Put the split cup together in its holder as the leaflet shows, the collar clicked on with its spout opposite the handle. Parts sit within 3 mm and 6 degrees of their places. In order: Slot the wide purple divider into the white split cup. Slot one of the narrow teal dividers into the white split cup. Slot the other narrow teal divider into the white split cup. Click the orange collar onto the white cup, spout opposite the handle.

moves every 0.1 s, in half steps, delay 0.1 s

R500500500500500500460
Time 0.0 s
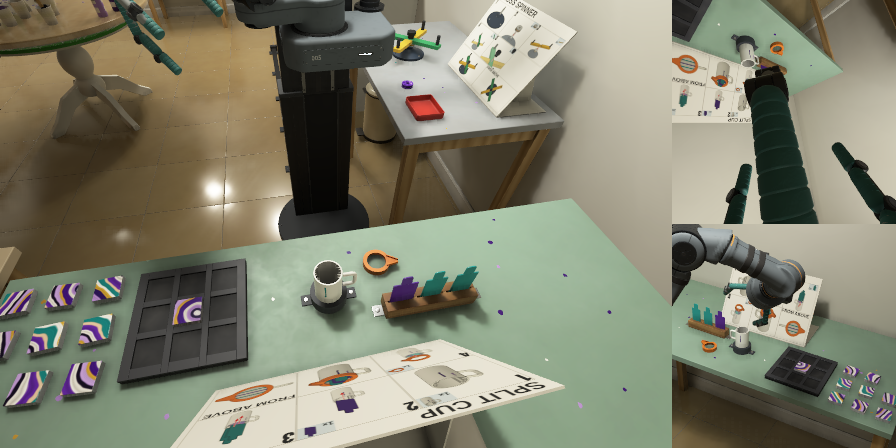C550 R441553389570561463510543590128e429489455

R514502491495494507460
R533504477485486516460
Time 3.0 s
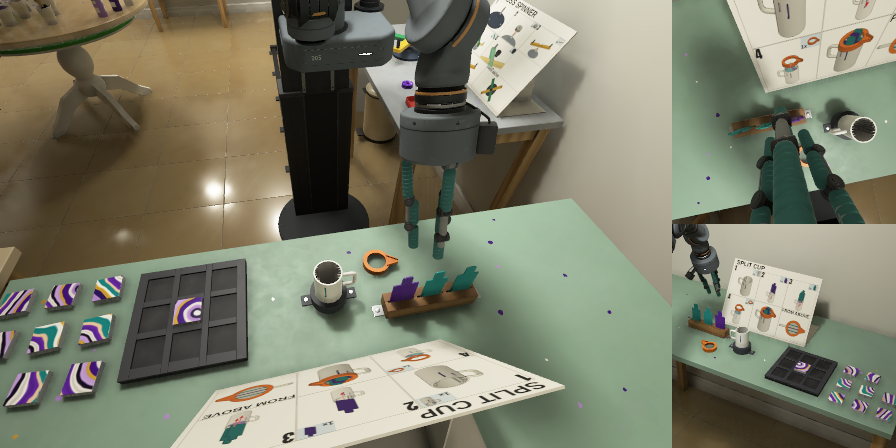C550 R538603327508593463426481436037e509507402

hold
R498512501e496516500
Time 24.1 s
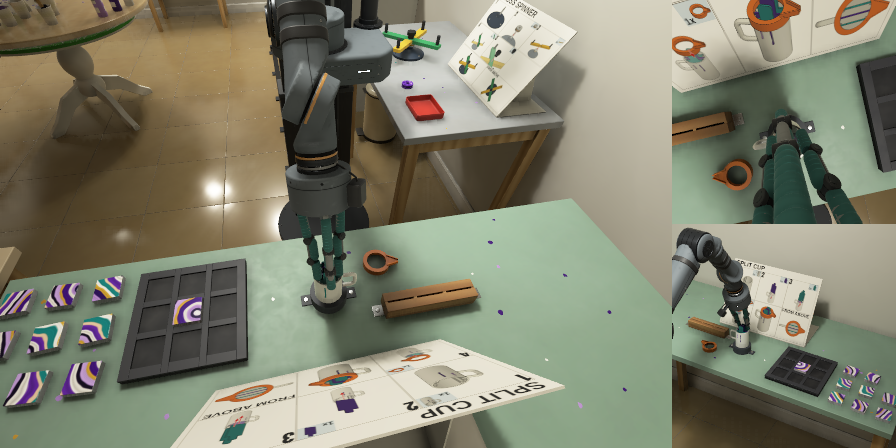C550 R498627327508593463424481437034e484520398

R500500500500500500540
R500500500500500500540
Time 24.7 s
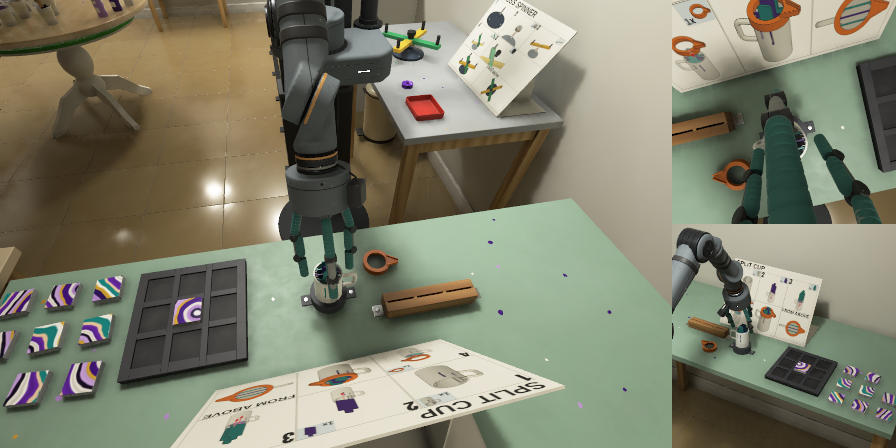C550 R498627327508593463424481437087e484520398

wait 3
R500498500
R501484502
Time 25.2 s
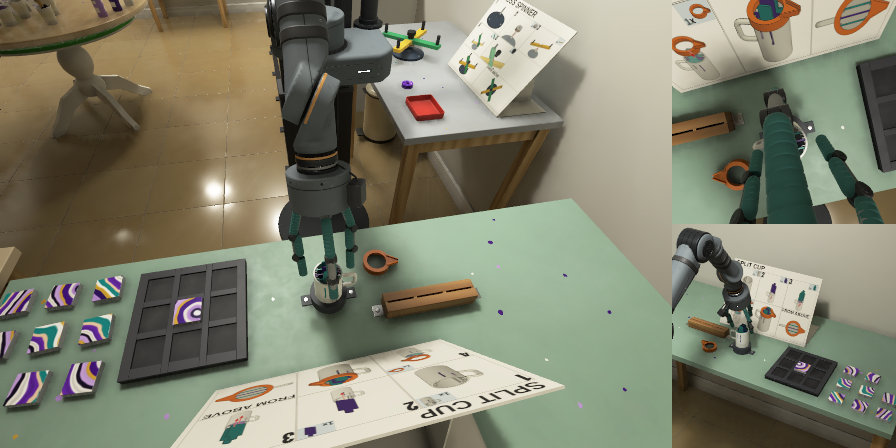C550 R498627327508593463424481437087e484520398

R501462502
R512450512506494504500
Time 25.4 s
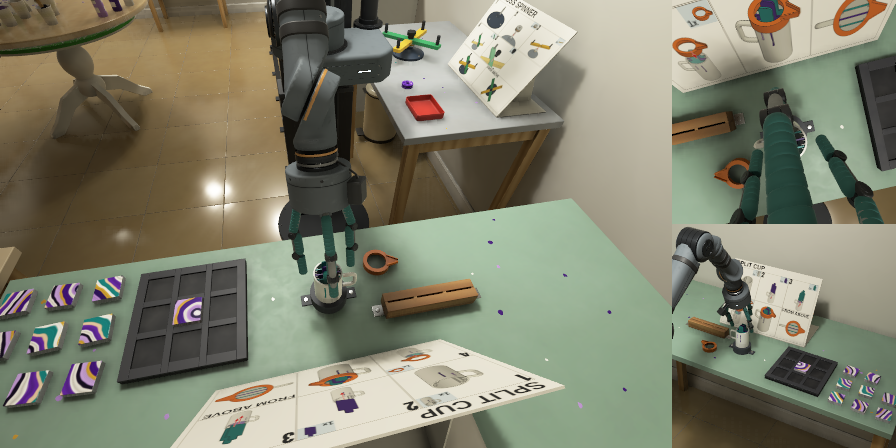C550 R498624327508593463424482437087e484519399

R533454533514488507500
R555470551520484510500
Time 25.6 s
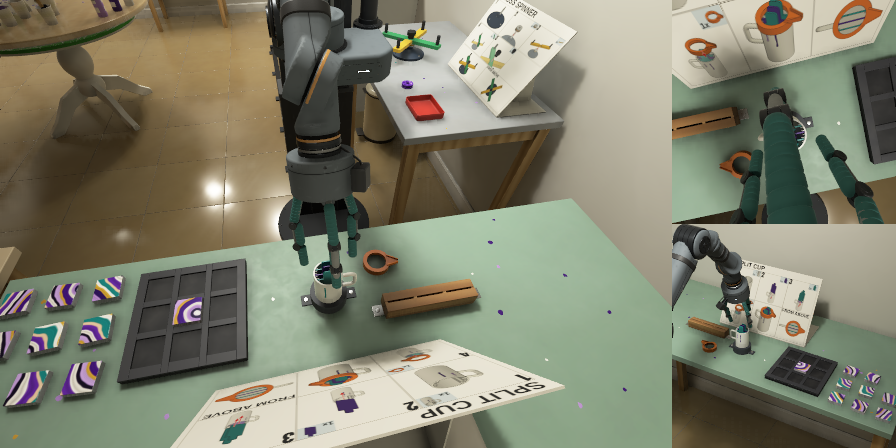C550 R501617330507594468428483433087e486515402

R570494567523480511500
R577518572525480510500
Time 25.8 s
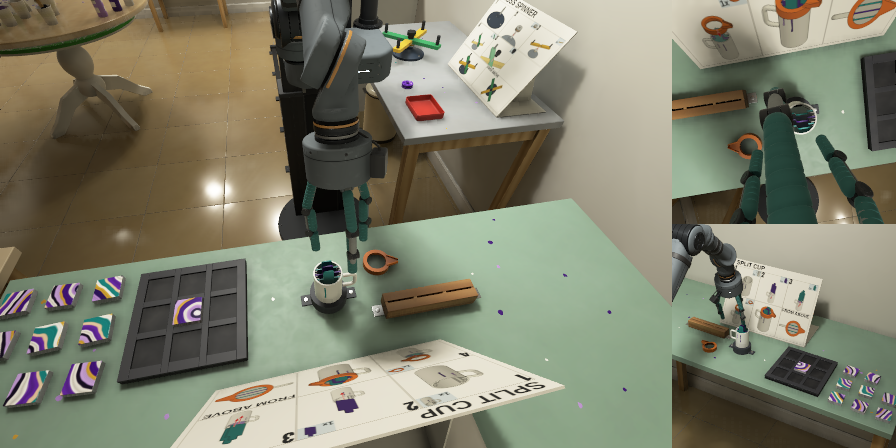C550 R506616335506596474432485429087e488514403

R571542570524480508500
R559564558524480508500
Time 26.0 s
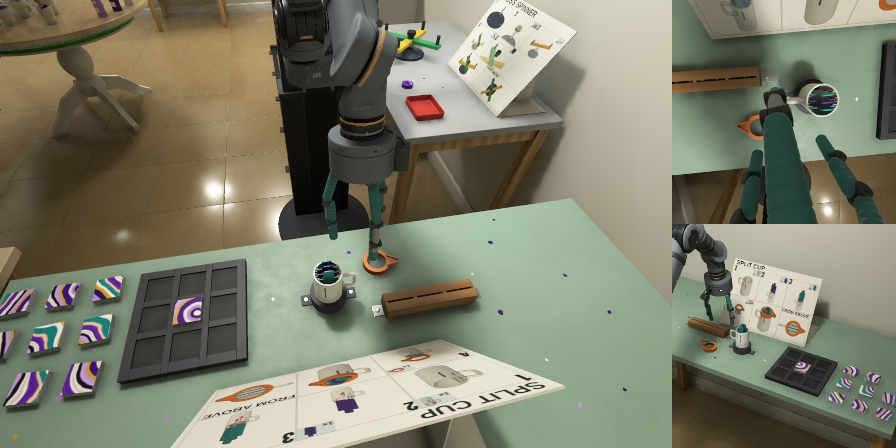C550 R514619343504598483438489423087e494514404

R542584542523482507500
R526584527518486505500
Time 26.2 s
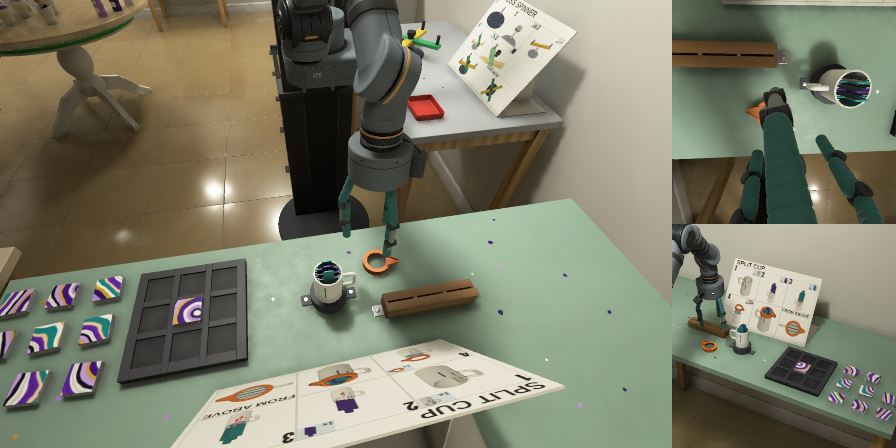C550 R520626350501600492444494417087e500517401

R517568516512488501500
R509540509506492499500
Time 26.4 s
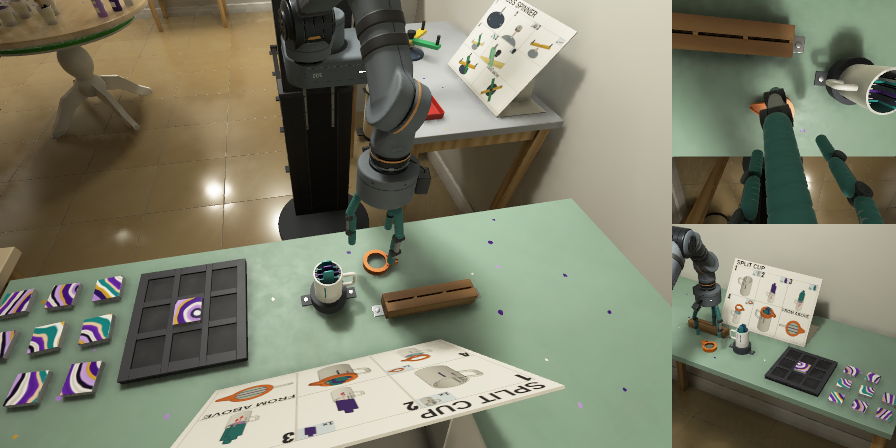C550 R522636352500600498448498414087e504523397

R503516505
R501502502500500500500
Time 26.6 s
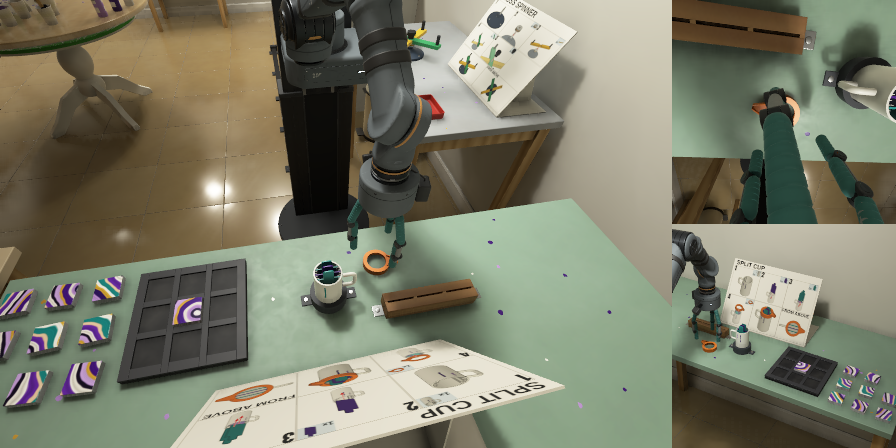C550 R523639353500600500451500413087e506527395

hold
hold
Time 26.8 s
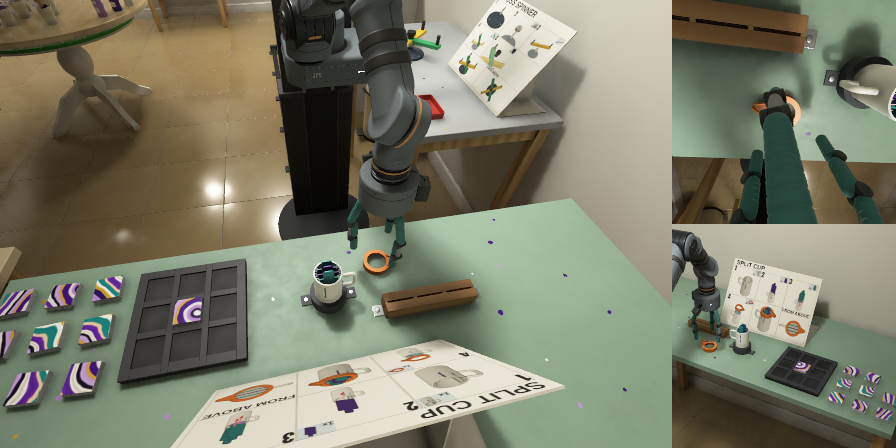C550 R523639353500600500451500413087e506527395

R501520497500502500500
R501538497500504500500
